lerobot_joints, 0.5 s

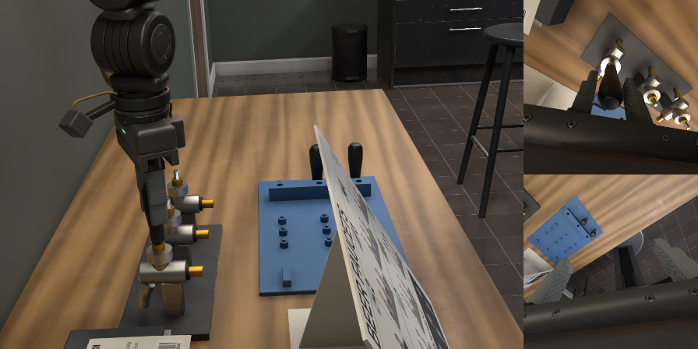R joints 150 -9 -132 96 -29 54 -157, 456 20 511, 0 0 -100, 0 -100 0, 110. L joints 80 62 -96 63 -75 2 137, 497 610 168, 0 0 -100, 71 -70 0, 34. Torso joints 904. Camera 67 1291 552, 35 -85 -40, -93 -36 -5
{"right_j1.pos": 149.9, "right_j2.pos": -8.9, "right_j3.pos": -131.6, "right_j4.pos": 95.6, "right_j5.pos": -29.0, "right_j6.pos": 53.9, "right_j7.pos": -157.4, "right_grip.pos": 100, "left_j1.pos": 80.5, "left_j2.pos": 62.1, "left_j3.pos": -95.9, "left_j4.pos": 63.5, "left_j5.pos": -75.3, "left_j6.pos": 2.1, "left_j7.pos": 137.5, "left_grip.pos": 31, "t1.pos": 904.1}

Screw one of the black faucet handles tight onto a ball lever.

{"right_j1.pos": 149.9, "right_j2.pos": -8.9, "right_j3.pos": -131.7, "right_j4.pos": 95.6, "right_j5.pos": -29.0, "right_j6.pos": 53.9, "right_j7.pos": -157.4, "right_grip.pos": 100, "left_j1.pos": 80.4, "left_j2.pos": 62.4, "left_j3.pos": -95.8, "left_j4.pos": 63.7, "left_j5.pos": -75.0, "left_j6.pos": 2.5, "left_j7.pos": 136.8, "left_grip.pos": 0, "t1.pos": 904.1}
